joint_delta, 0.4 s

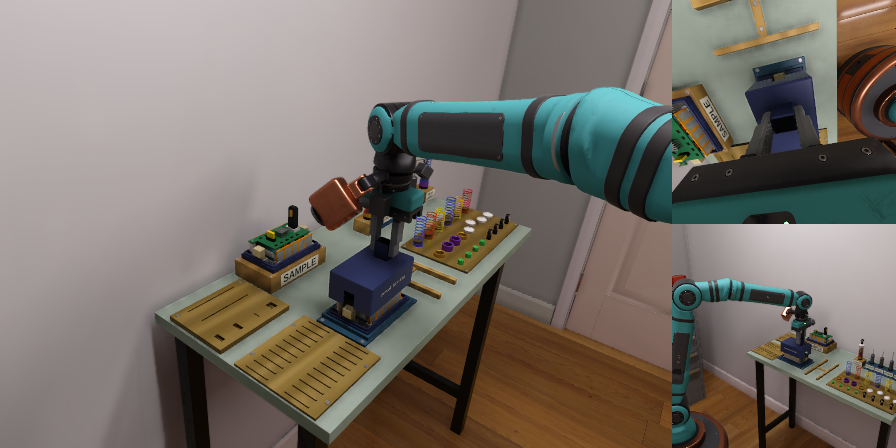R joints 20 8 95 0 76 -119, 697 -227 912, 0 0 -100, -99 -16 0, 30. Camera 201 407 1348, 63 -64 -45, -69 -72 6

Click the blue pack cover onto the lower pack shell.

R501502502501497504496
